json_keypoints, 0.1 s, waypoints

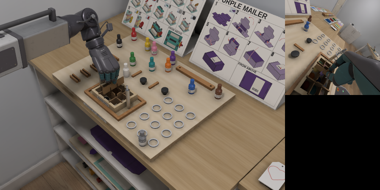R 644 176 108, -3 5 -100, 25 -97 -6, 0, tips 22 42 122, 22 58 122, 5 29 74, -9 31 82, -18 33 72. Base. Camera 372 -724 868, 30 68 -67, 91 -42 -3
{"arm": {"points": [648.1, 169.8, 227.8, 641.9, 185.4, 108.5, 646.9, 166.1, 107.4], "thumb": [21.5, 42.5, 121.9], "index": [22.3, 57.6, 121.8], "middle": [5.1, 28.8, 74.2], "ring": [-8.8, 31.1, 81.6], "little": [-18.2, 33.1, 72.2]}, "base": [0.0, 0.0, 0.000]}

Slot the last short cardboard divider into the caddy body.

{"arm": {"points": [647.3, 170.0, 221.5, 641.8, 185.9, 102.2, 647.0, 166.1, 101.1], "thumb": [21.8, 45.2, 121.0], "index": [21.9, 54.9, 121.6], "middle": [5.1, 28.6, 74.9], "ring": [-9.0, 31.2, 81.3], "little": [-18.3, 33.1, 72.4]}, "base": [-0.4, 0.2, 0.000]}
